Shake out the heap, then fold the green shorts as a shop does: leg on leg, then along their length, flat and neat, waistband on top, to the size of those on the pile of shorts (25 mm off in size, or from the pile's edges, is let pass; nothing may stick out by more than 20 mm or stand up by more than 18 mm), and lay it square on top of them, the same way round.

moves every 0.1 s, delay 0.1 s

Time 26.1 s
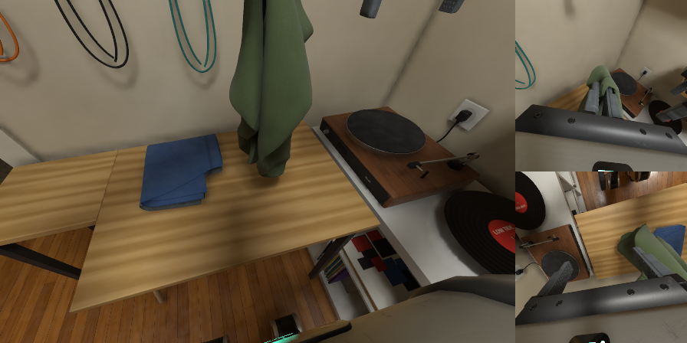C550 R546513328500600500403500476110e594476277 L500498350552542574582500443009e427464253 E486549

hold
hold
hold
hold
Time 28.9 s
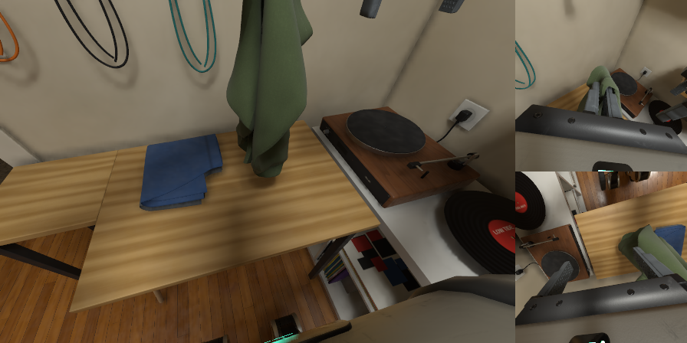C550 R546513328500600500403500476110e594476277 L500498350552542574582500443009e427464253 E486549

hold
hold
hold
hold
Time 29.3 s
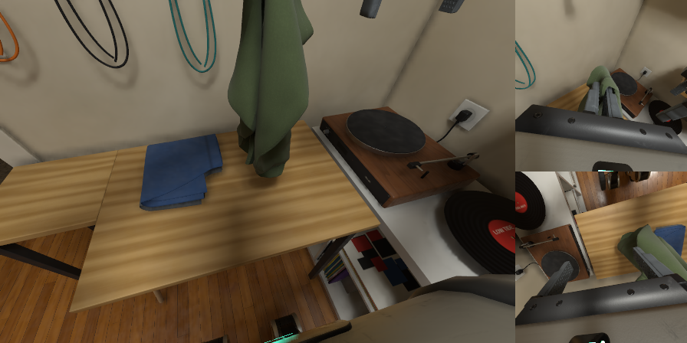C550 R546513328500600500403500476110e594476277 L500498350552542574582500443009e427464253 E486549

hold
hold
hold
hold
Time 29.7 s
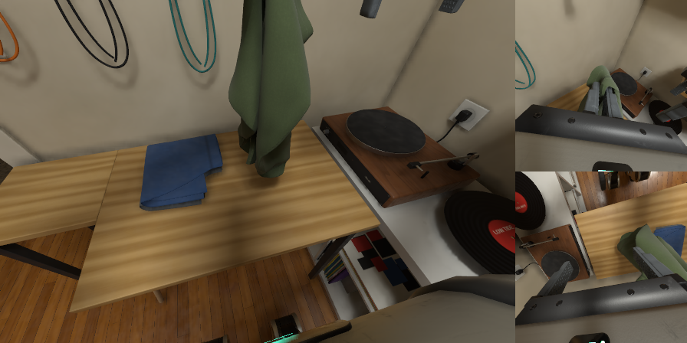C550 R546513328500600500403500476110e594476277 L500498350552542574582500443009e427464253 E486549

hold
hold
hold
hold
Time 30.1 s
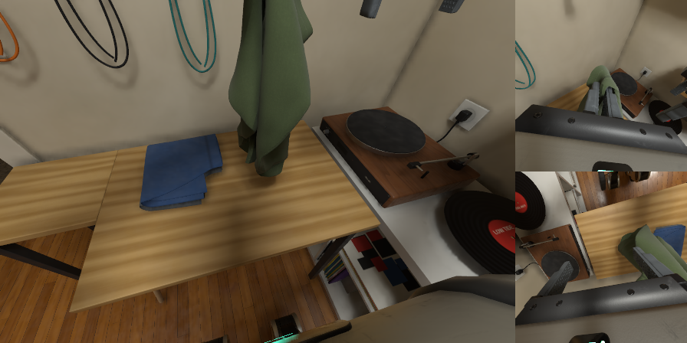C550 R546513328500600500403500476110e594476277 L500498350552542574582500443009e427464253 E486549

hold
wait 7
E500495
E500476
E500449
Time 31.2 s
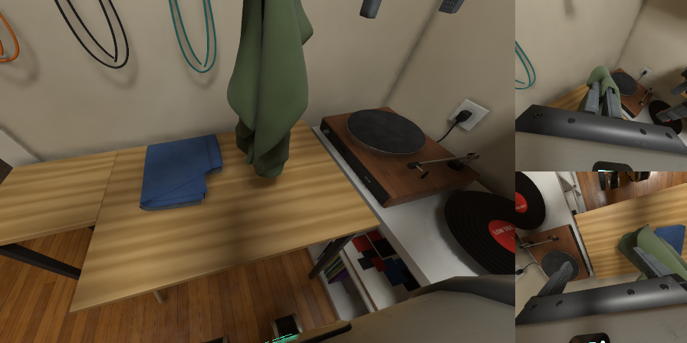C550 R546513328500600500403500476110e594476277 L500498350552542574582500443009e427464253 E486549

E500428
E500426
E500447
hold
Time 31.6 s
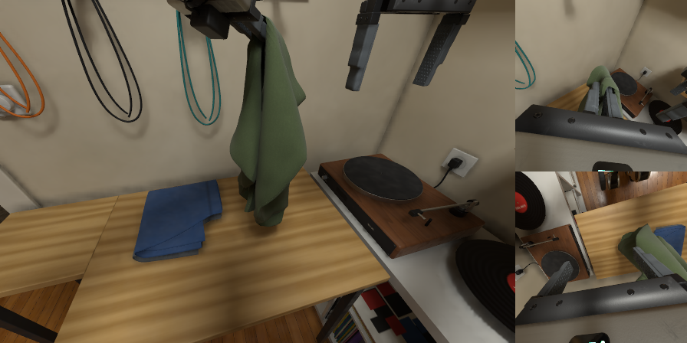C536 R546518325500600500403500476110e594481274 L500503347552542574582500443009e427470250 E486534

hold
hold
hold
hold
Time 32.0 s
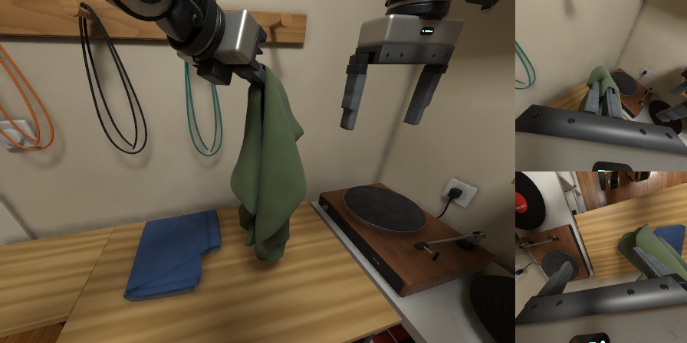C530 R546520325500600500403500476110e594484274 L500505346552542574582500443009e427472249 E486529

hold
hold
hold
hold
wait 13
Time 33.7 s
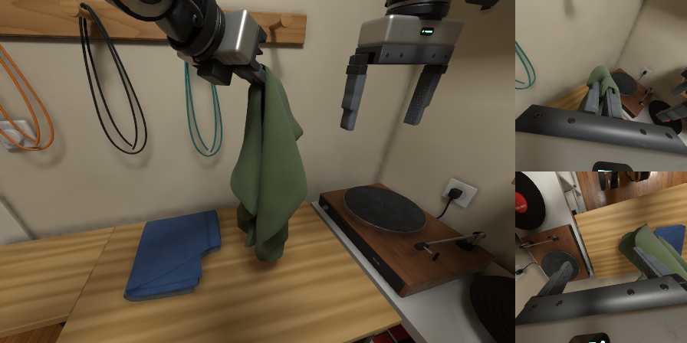C530 R546520325500600500403500476110e594484274 L500505346552542574582500443009e427472249 E486529

hold
hold
hold
hold
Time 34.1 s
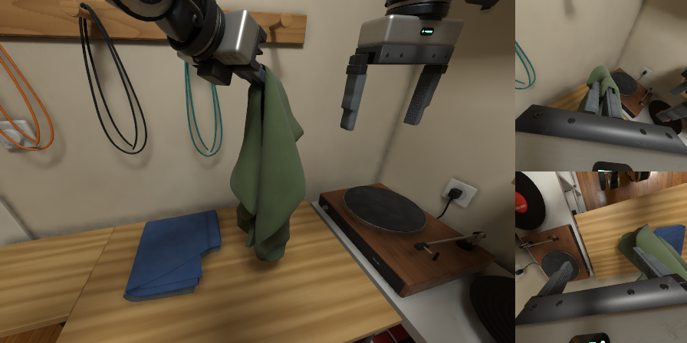C530 R546520325500600500403500476110e594484274 L500505346552542574582500443009e427472249 E486529

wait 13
R500501501498503500500 L498499502
R499501503496507500500 L497499504
R498502504494511501500 L496499505500501500500
R498502504493513501500 L495498504500502500500
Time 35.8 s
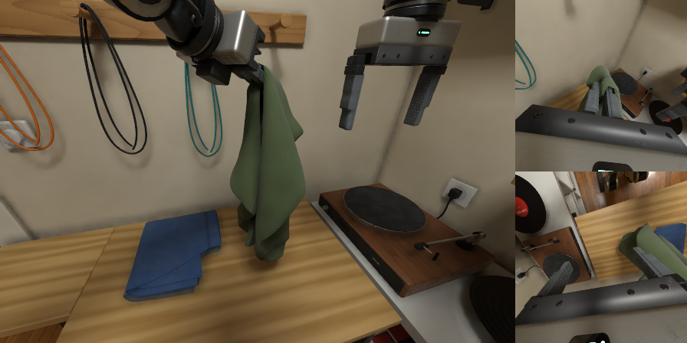C530 R546521325500600497402499481110e593483275 L499505347552542574582500443009e426472250 E486529

R498502504492514501500 L494497505
R498501504492515501497 L494498505501501499500
R498502504492515501500 L495499506
R498502504492515501500 L495498506500501500500
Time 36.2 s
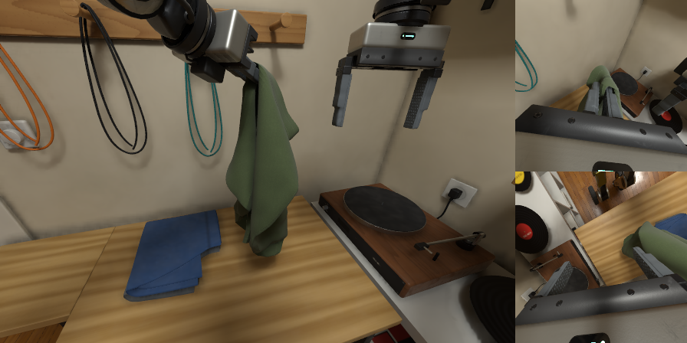C530 R545521327496599486400497502110e589483278 L497505349554542573581500441009e423475253 E486529

R497502505492515501500 L495498506500502500500
R497501505492515501500 L495499505
R497501505492515501500 L495499505500501500500
R497501505492515501500 L496497505500501500500
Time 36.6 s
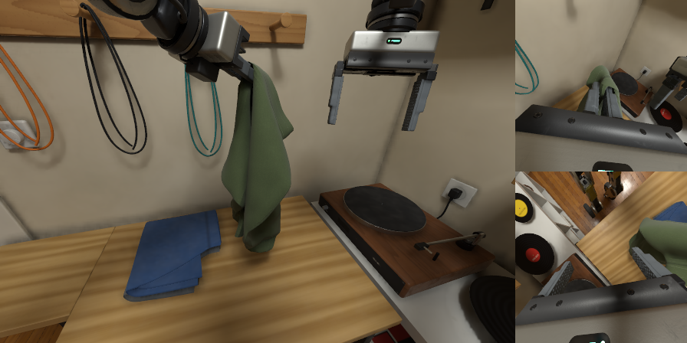C530 R544522329491596475403497525107e586483282 L495504352555542572579500439009e419478256 E486529

R497502505492514501500e497507510 L495498506500502499500
R497502505492514502497 L494498506
R497502505492515502500e500508510 L495499506500501500500
R497501505492515501500e501509510 L496498505501501500500
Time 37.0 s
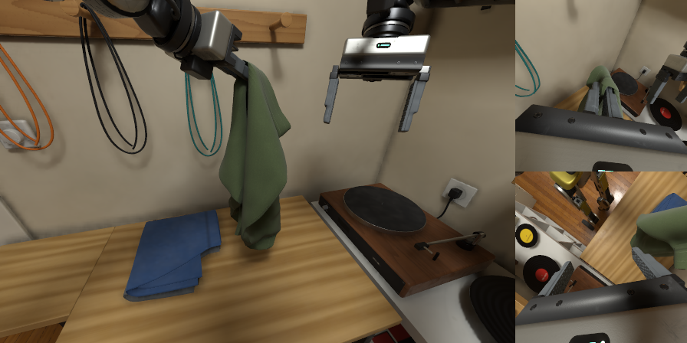C530 R543522332482593467411499546104e584485286 L493504355557542571578499438009e417482259 E486529

R497501505492515501500e500508509 L495499505501501500500
R497501506492515501500 L494498506500501500500
R497501506492515501500 L495498506500502500500
R497501506492515501497 L495498505
